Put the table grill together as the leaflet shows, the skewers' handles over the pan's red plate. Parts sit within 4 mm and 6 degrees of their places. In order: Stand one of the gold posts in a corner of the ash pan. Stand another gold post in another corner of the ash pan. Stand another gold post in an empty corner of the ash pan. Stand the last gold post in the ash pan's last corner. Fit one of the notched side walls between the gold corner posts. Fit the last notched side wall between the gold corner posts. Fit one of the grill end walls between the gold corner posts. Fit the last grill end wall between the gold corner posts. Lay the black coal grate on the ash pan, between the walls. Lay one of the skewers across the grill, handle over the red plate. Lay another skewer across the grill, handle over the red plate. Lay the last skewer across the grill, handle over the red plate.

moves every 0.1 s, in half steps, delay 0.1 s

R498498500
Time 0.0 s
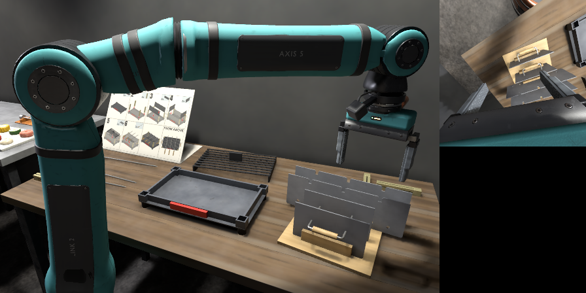C523 R575575387500600500424500565110

R500500506
R504504516502500498460
R515514534504498498460
R525524553506496496460
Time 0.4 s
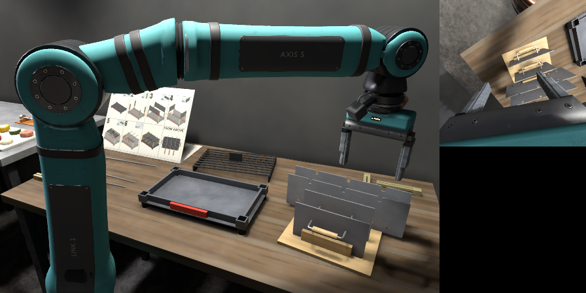C523 R576576389500600501424500565087

R540536573508494494466
R546542589512492492500
R551548599514492490500
R553550603518490490500
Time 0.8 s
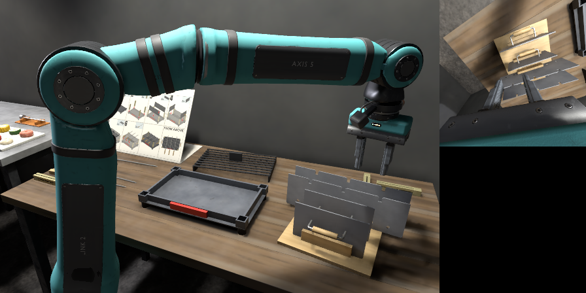C523 R584583403504600506421499562042

R553550603518490488500
R553548603520490487500
R553548603520488487500
R553548605522488487500
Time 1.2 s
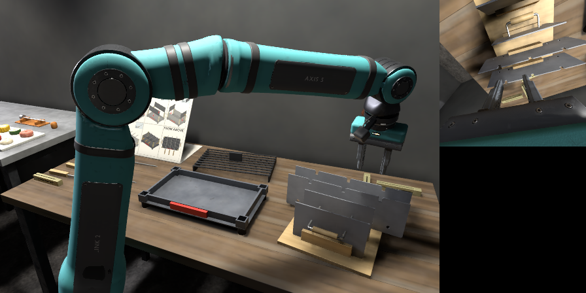C523 R595593423510598518418498557042

R555550603522488487500
R553548605522488485500
R553548603520488485500
R551548603518490488500
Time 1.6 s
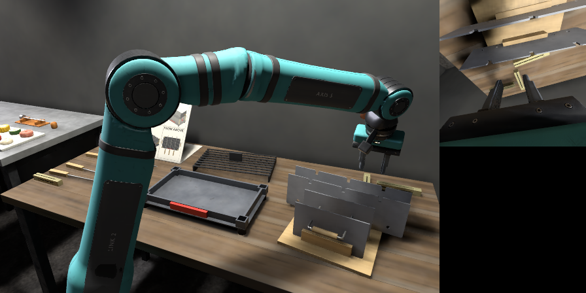C523 R605603442516594531413498550042

R553550601518490490500
R553550601516492490500
R546546591514492492500
R538540575510494494500
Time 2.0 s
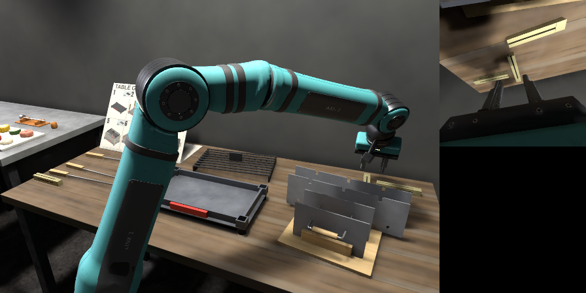C523 R616613461520589541410499544042

R525532549508496494500
R513524526
R502514508
hold
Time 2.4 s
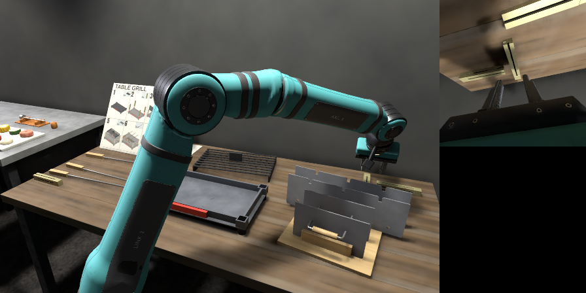C523 R620619470521587545409500542042

hold
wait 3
R496494500
hold
hold
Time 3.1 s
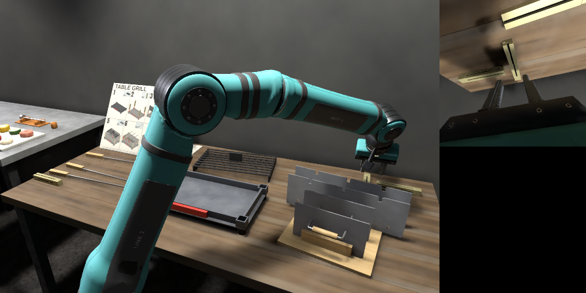C523 R620620470521587545409500542042

hold
R498498500500500500493
R496508508
R496522518
R497544520
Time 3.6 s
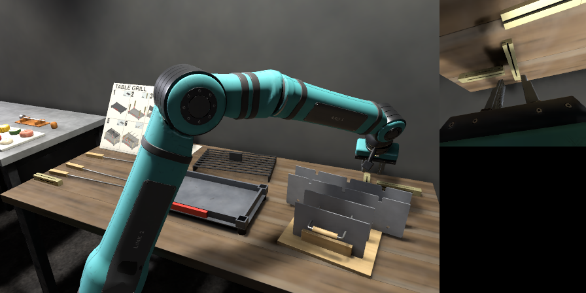C523 R620620470521587545409500542035

R496556516
R496552508500498500500
R496540504
R498524500
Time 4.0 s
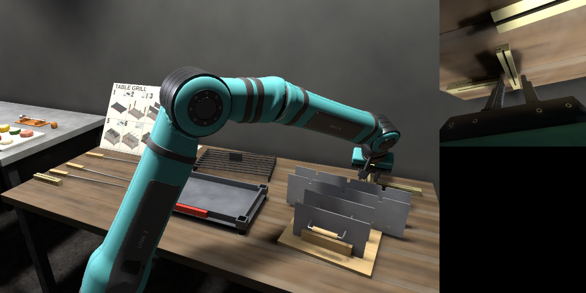C523 R620629473521587545409500542035

R498512500
R498504500
hold
R496498500500500500465
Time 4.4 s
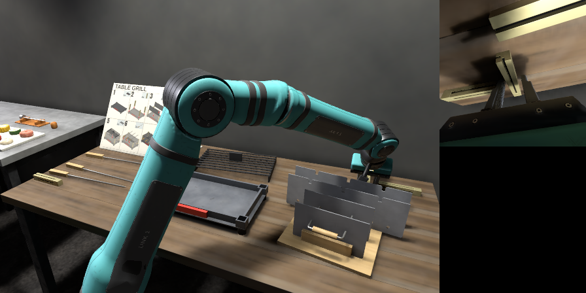C523 R620634474521587546409500541035

hold
hold
hold
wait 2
R498484500
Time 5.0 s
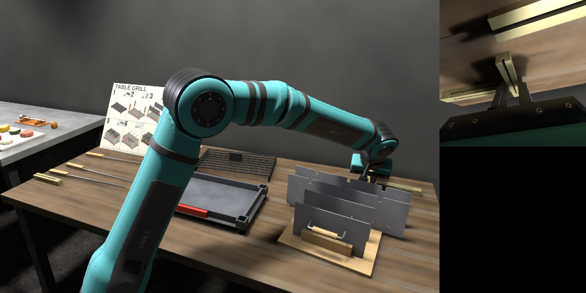C523 R620634474521587545409500541020

R496468498
R484442496
R470420493500498500500
R446406487500494500500
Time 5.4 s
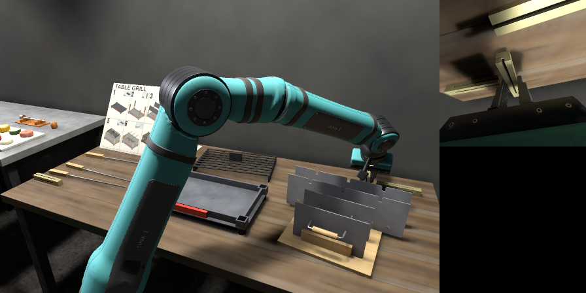C523 R618628473520587545409500541020

R428402482500490500500
R413408478500488500500
R405412478500488500500
R401420476500488500500
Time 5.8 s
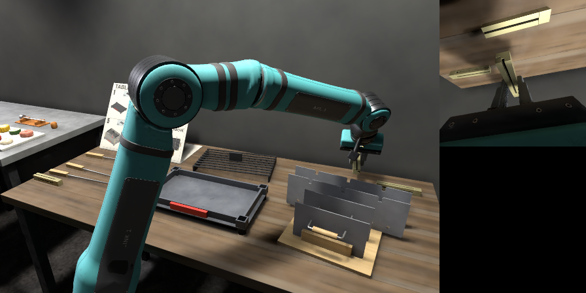C523 R605610470518587547407500535020

R395424475500486500500
R389436473498484500500
R385446473498484500500
R381460471500484502500
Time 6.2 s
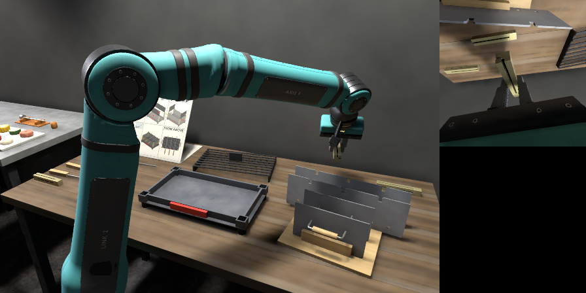C523 R585597465514587548404501527020

R377472471500484502500
R375486469500484502500
R373496471500484500500
R373506469500484500500
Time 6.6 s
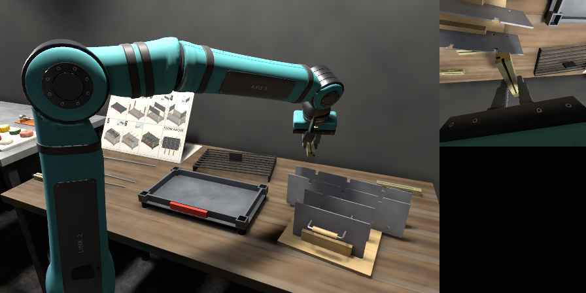C523 R562593460509587549401500517020

R375516469500484500500
R377528469498484502500
R381538471498484502500
R387548473500484502500
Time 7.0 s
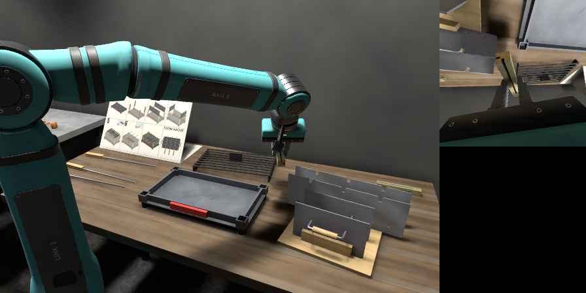C523 R539597454504587549400501506020

R391558473500486500500
R395566473500488500500
R399572475500488500500
R411576476500490502500
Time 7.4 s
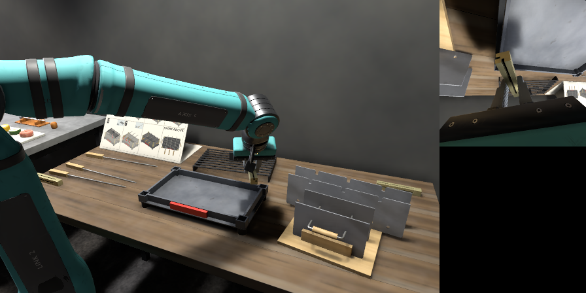C523 R519609450500587549400501498020

R425578480500492502500
R454570487
R478556493
R494538496
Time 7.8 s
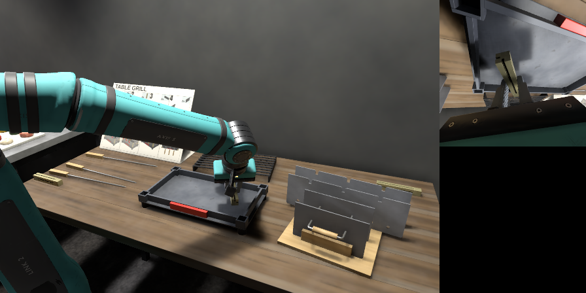C523 R507622447497587550400500493020

R498522498500500500515
R498508498
hold
hold
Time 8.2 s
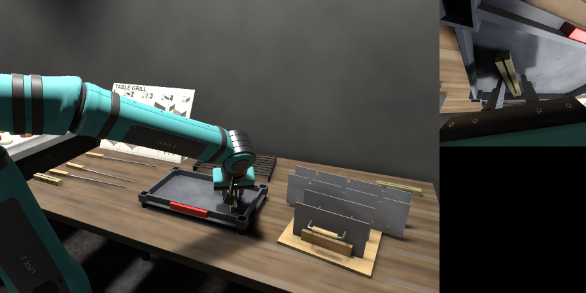C523 R506628446497587549400500493035

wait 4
R500500498
hold
hold
hold
R500496494504500500500
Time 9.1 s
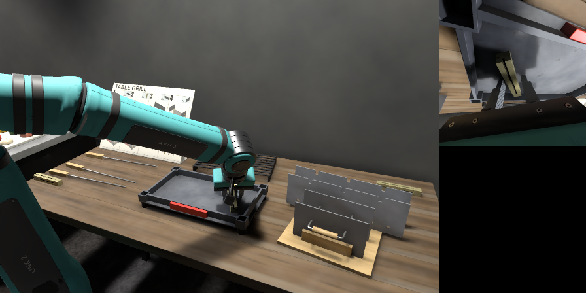C523 R506628446497587549400500493035

R500494490510500500500
R500492484518500502500
R500494482526500501500
R501496480532500503500
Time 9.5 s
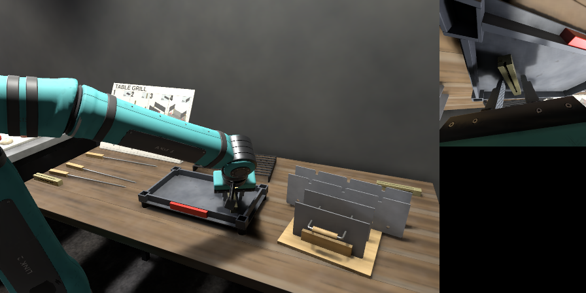C523 R507627444496583556400500493035

R501496480534500503500
R501498480534500503500
R499498480530500501500
R500502482524500501500
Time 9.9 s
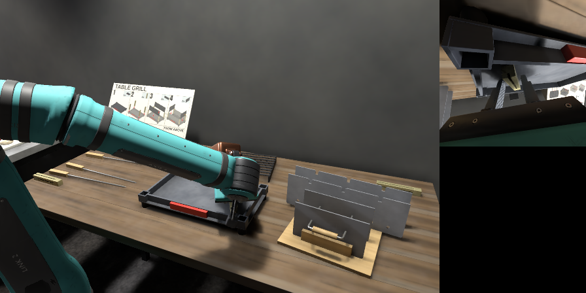C523 R507627441495568573400500493035

R500500486516500500500
R500500490510500500500
R500498496
hold
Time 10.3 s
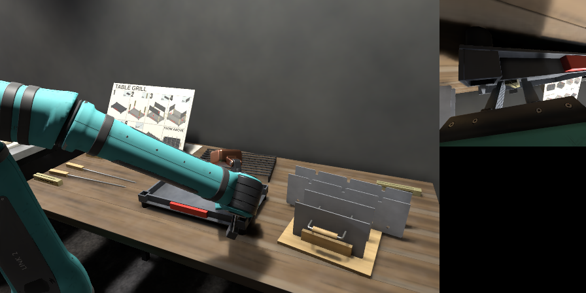C523 R507627438495560580400501493035

R500498500498500500466
R498498498
R498498498500500500500
hold
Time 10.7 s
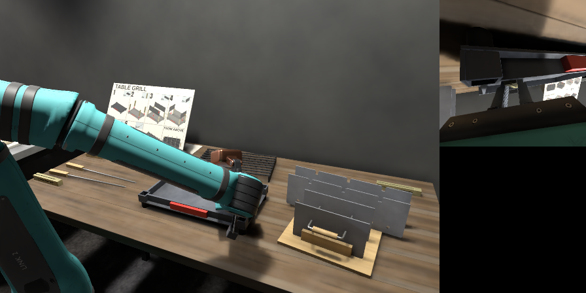C523 R507627438495561579400500493020

hold
hold
R498488500
R496472500498500500500
R490448500492502502500
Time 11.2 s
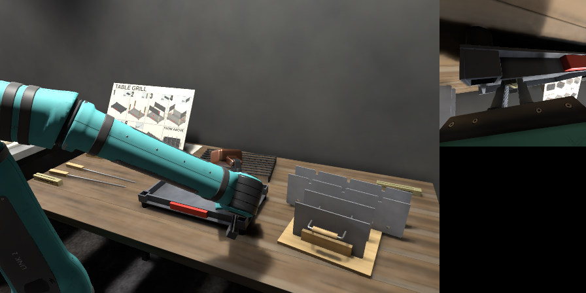C523 R507626438494561579400500493020

R480430501484504502500
R464422501474508505500
R450426503466508505500
R446434505462510507500
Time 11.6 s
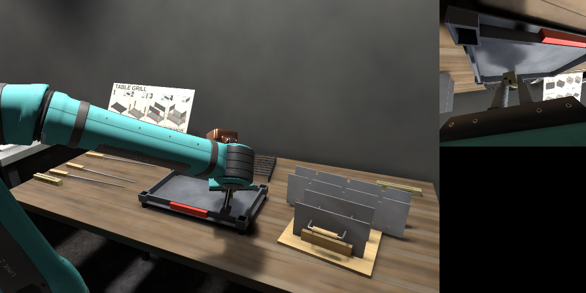C523 R503614439495570571400497496020

R446444505462510507500
R448450503462510507500
R446456501462510507500
R444462501462510507500
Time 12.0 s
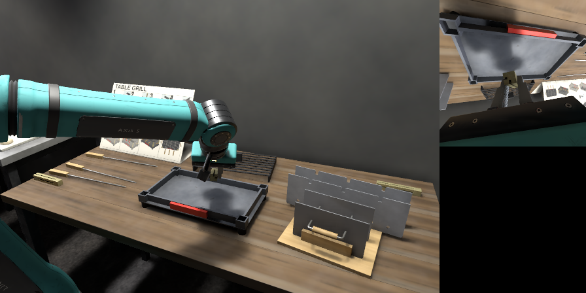C523 R492604440496586551400493504020

R442468503462510509500
R442474503462510509500
R442480503460510509500
R440484504460510507500
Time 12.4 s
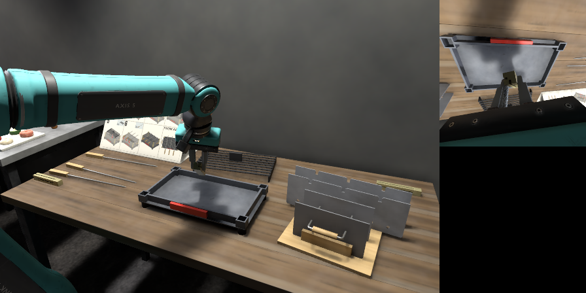C523 R482599441494596527401490513020

R436488504460510507500
R436492504462510509500
R436496504460510509500
R434496504460510509500
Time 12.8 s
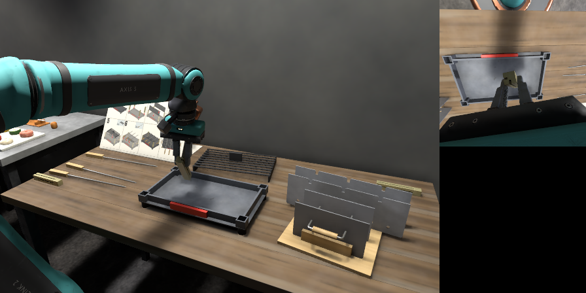C523 R470597441491600502403491522020

R432498504460510509500
R428496506460510509500
R426496506460510509500
R422496508460510509500
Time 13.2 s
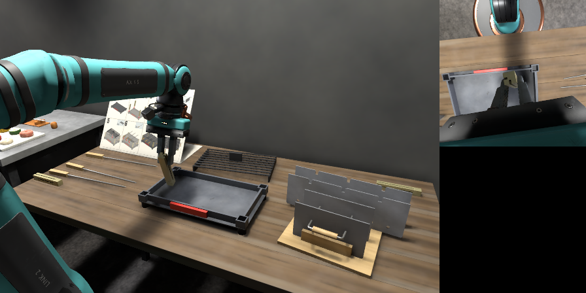C523 R458596443486596477405494531020

R418496508460510509500
R412496510460510509500
R408496512462510509500
R422502510472508509500
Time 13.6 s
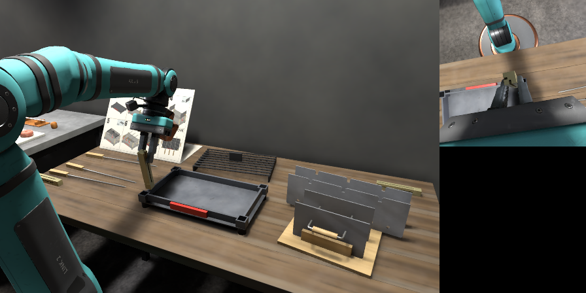C523 R442596444480586454407499538020

R442508507482506506500
R468510503490504504500
hold
hold
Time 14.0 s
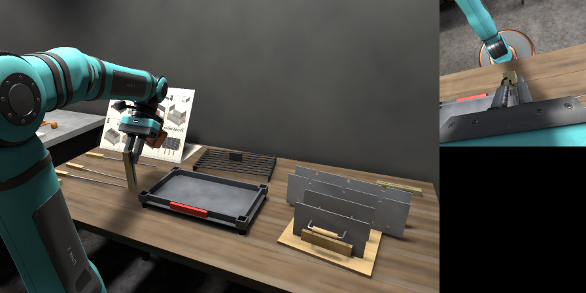C523 R432597446476580445409501541020

hold
hold
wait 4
R506498500
R514498504
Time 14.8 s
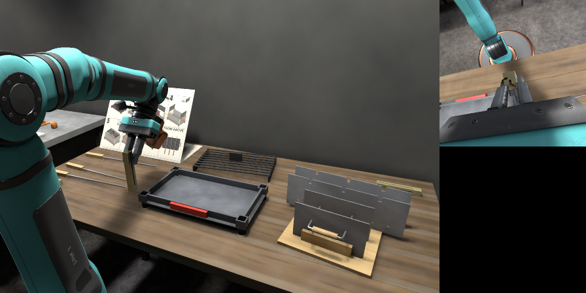C523 R432598446476580445409501541020

R526500509
R534504513
R530510511
R520516507
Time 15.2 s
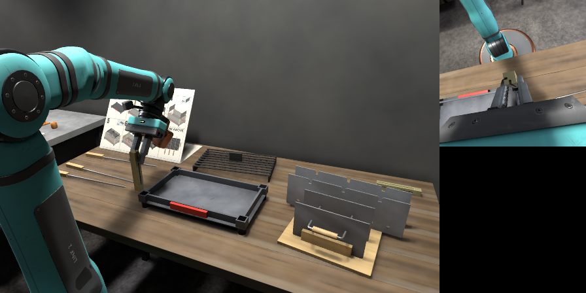C523 R438598448475580445409500541020

R510514502500500500500
R504510500
R500508498
R498506498
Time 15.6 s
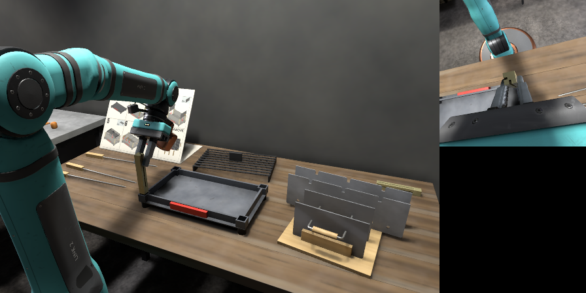C523 R440601449475580445409500541020

R498506498
hold
hold
hold
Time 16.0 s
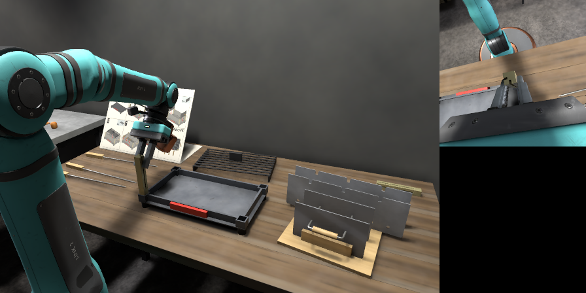C523 R439602449476580445409501541020

R500502498
R500508498
R500514498
R500518498
R500516498
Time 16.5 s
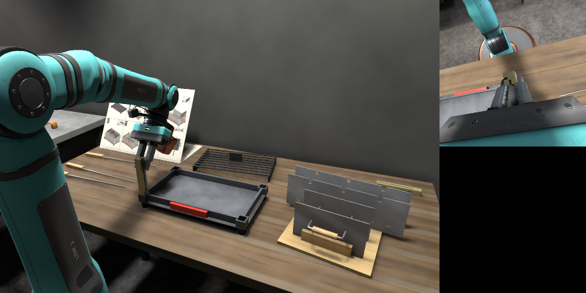C523 R439605449475580445409500541020

R500514498500500500525
hold
hold
hold
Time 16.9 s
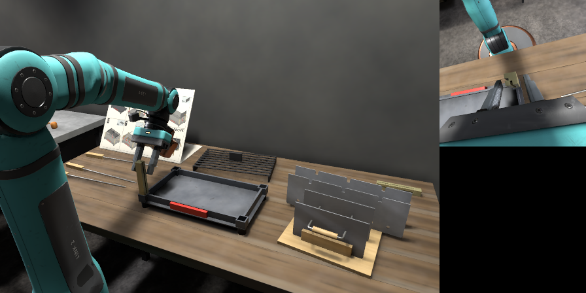C523 R440607449475579444409500541045

hold
hold
hold
hold
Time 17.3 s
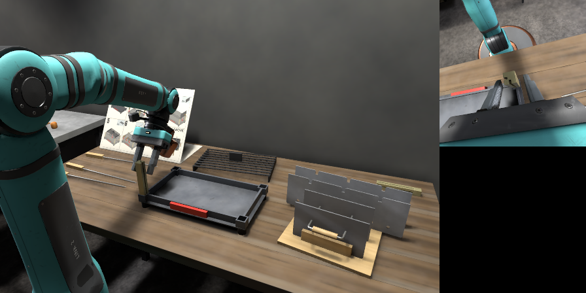C523 R440607449475579445409500541045

hold
hold
R502488504
R504472510
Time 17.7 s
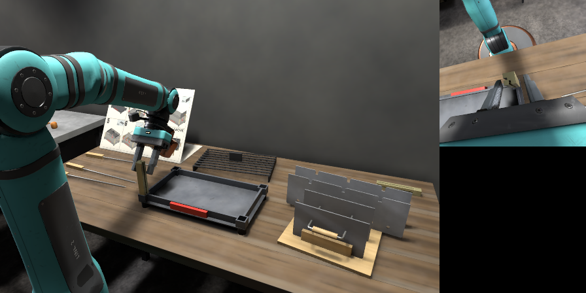C523 R440607449475579445409500541045

R509448520
R507428528500502500500
R485422540502510500500
R453430549502520498497
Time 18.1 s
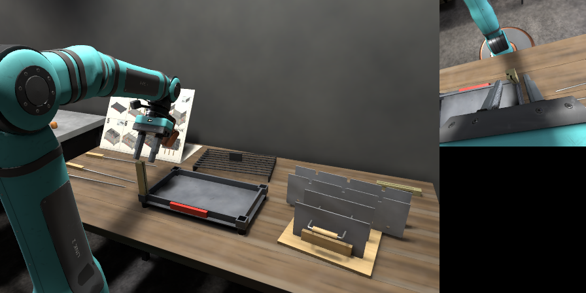C523 R441597454475580445409501542045

R419460550502530498500
R399490545500538498500
R393514537500542498500
R397522531502544496500
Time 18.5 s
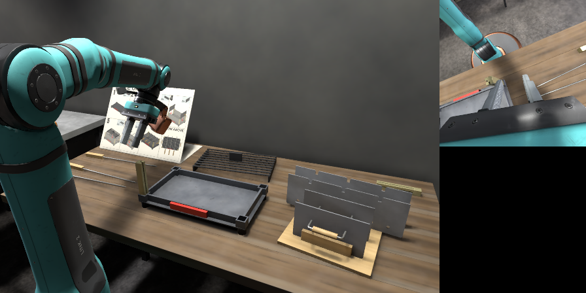C523 R426591463467581451419502559042

R405526524502544496500
R411526522504546496500
R415526522504546496500
R417526522504544496500
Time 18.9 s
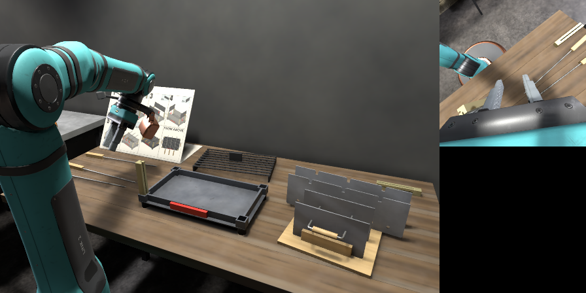C523 R408596468457583463439504579042

R421526522502544496500
R423524522502544498500
R423524522504544498500
R421524522504544496500
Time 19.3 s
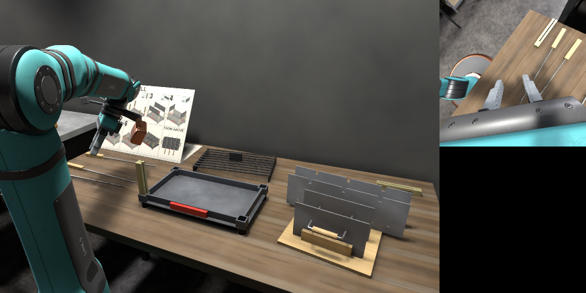C523 R393601473451584477464504593042

R423526522504544496500
R421526522502546496500
R421526524502546496500
R419526524504544496500
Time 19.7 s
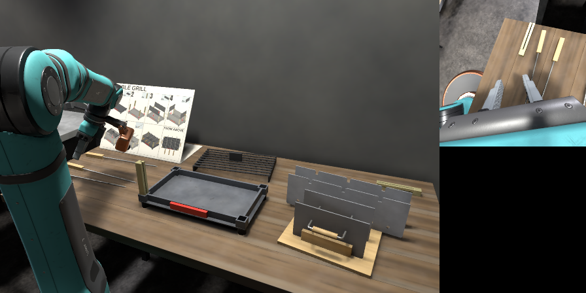C523 R378606478450586492492504600042

R415528524504544496500
R411530524504544496500
R405532526502544496500
R401534529502540496500
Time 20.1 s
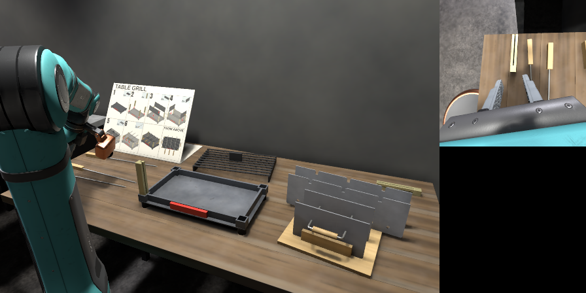C523 R362611483453588508520502598042

R409536526502534498500
R422532520504526498500
R452528511
R476520503502506500500
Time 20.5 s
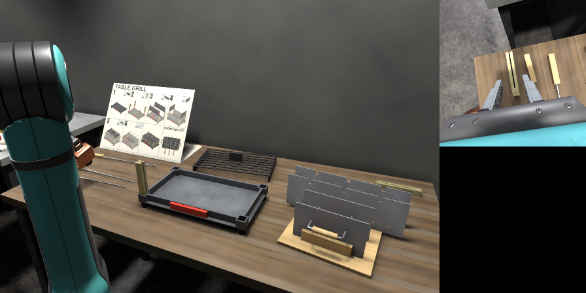C523 R346618488457589518540500592042

R494512500
hold
hold
hold
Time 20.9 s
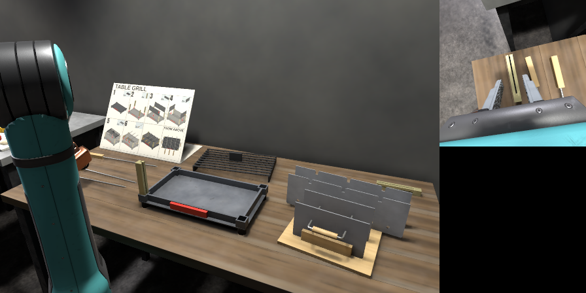C523 R344620488457588519541500591042

hold
hold
R500498496
R502498496
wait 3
R494510498500502500500
R490526500
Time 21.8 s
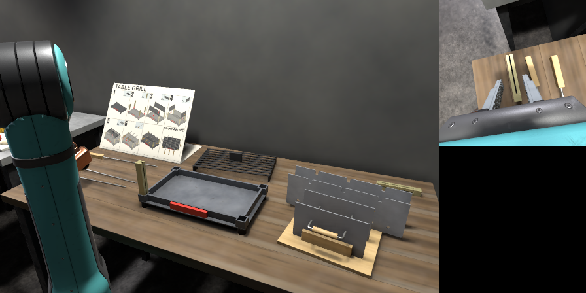C523 R344620488457588519541500591042

R490546500
R494556500
R496550498
R498538498
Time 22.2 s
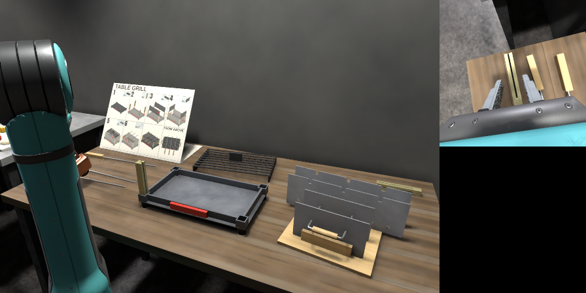C523 R343628489458588519542500591042

R500522498
R500512498
hold
hold
